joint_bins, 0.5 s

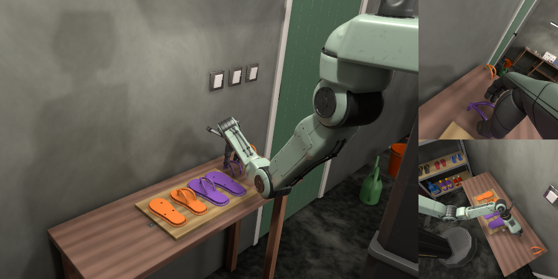R joints 30 27 76 -30 -78 64, 615 -408 855, 14 -2 -99, -3 -100 2, 56, tips 19 19 149, 31 94 150, 8 95 150, -13 48 80. Torso joints 664. Camera -122 769 1616, 54 -73 -43, -79 -62 5

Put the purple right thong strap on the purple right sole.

128 128 128 128 128 128 92 128 133 128 128 121 128 128 122 128 128 128 128 128
